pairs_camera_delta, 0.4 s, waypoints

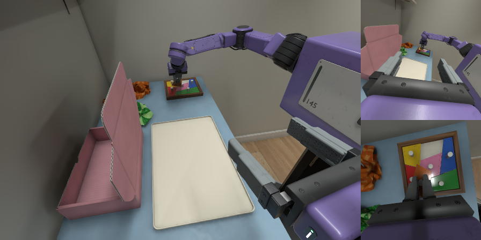R -18 -229 928, -3 35 93, 99 -14 9, 14. L 126 28 237, -31 -54 78, 94 -28 18, 94. Base. Camera 516, -6 -76 -65

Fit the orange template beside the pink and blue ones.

R: position x=+14 y=-30 z=+41 rotation rx=+1.8 ry=+21.1 rz=+17.7 grip=-14 | L: position x=+0 y=+0 z=+0 | base forward=+0 left=+0 turn_left=+0.0
